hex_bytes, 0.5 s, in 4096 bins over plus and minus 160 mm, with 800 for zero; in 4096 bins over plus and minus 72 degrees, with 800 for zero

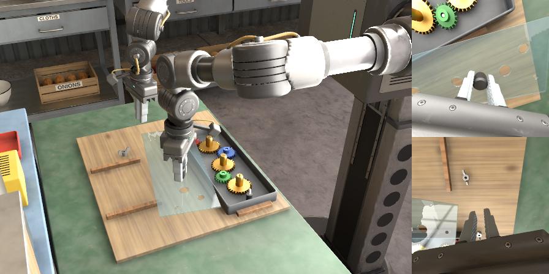R -195 681 1131, -8 100 -4, -58 -1 81, 16. L -64 694 875, -1 100 0, -25 -1 -97, 25. Base. Camera 791, 0 56 83, 100 0 0

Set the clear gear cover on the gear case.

9429208048177877C3DB587D5A97EE80B80CC9CFFF800800800
